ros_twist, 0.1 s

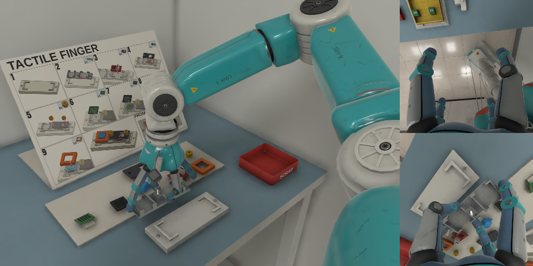R 343 -514 60, 1 -1 -100, 76 -65 1, 33, tips 0 -23 122, 76 0 122, 0 24 123, -82 0 119. L 416 -50 260, 0 0 -100, 0 -100 0, 126, tips 0 73 123, 73 0 123, 0 -73 123, -73 0 123. Camera 208 36 536, 10 -85 -51, -99 -14 4

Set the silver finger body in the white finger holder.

right_twist: {linear: {x: -0.180, y: 0.021, z: -0.009}, angular: {x: 0.00, y: 0.00, z: 0.00}}
right_gripper: {position: 0.019}
right_thumb: {thumb_x: 0.000, thumb_y: 0.000, thumb_z: 0.000}
right_index: {index_x: 0.000, index_y: 0.000, index_z: 0.000}
right_middle: {middle_x: 0.000, middle_y: 0.000, middle_z: 0.000}
right_ring: {ring_x: 0.000, ring_y: 0.000, ring_z: 0.000}
left_twist: {linear: {x: 0.000, y: 0.000, z: 0.000}, angular: {x: 0.00, y: 0.00, z: 0.00}}
left_gripper: {position: 0.126}
left_thumb: {thumb_x: 0.000, thumb_y: 0.000, thumb_z: 0.000}
left_index: {index_x: 0.000, index_y: 0.000, index_z: 0.000}
left_middle: {middle_x: 0.000, middle_y: 0.000, middle_z: 0.000}
left_ring: {ring_x: 0.000, ring_y: 0.000, ring_z: 0.000}
